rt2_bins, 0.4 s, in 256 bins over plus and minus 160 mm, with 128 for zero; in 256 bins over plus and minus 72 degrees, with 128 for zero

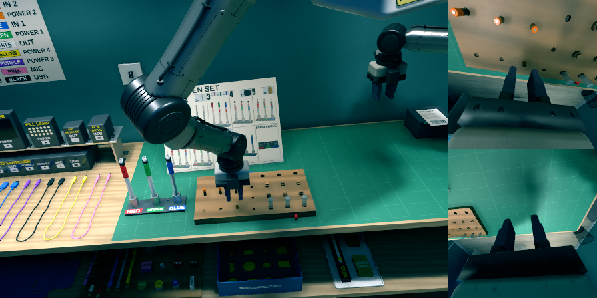R 209 -261 249, 0 0 -100, -39 -92 0, 32. L 239 272 81, 0 0 -100, -47 -88 0, 24. Base. Camera -465 608 770, 75 -34 -56, -47 -88 -9

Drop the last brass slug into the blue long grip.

0 128 128 128 128 128 128 167 126 125 121 128 128 128 191 128 128 128
